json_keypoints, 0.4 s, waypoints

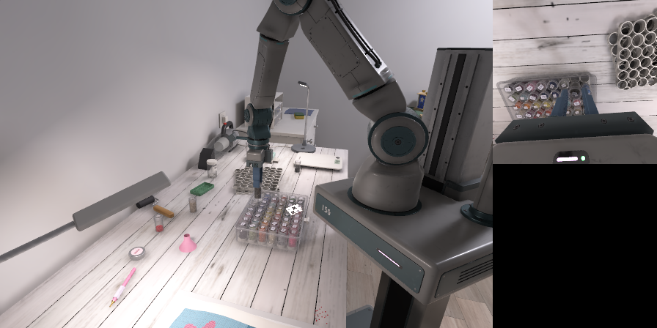R 237 -340 859, 0 1 -100, -62 -78 0, 26. Base. Camera 612 454 1276, -36 -85 -37, -92 39 0
{"arm": {"points": [236.7, -340.6, 979.2, 250.9, -321.8, 859.3, 222.1, -357.8, 859.1]}, "base": [0.0, 0.0, 0.000]}

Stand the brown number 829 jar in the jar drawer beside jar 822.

{"arm": {"points": [236.7, -340.6, 942.7, 249.8, -323.5, 822.8, 223.4, -356.4, 822.6]}}
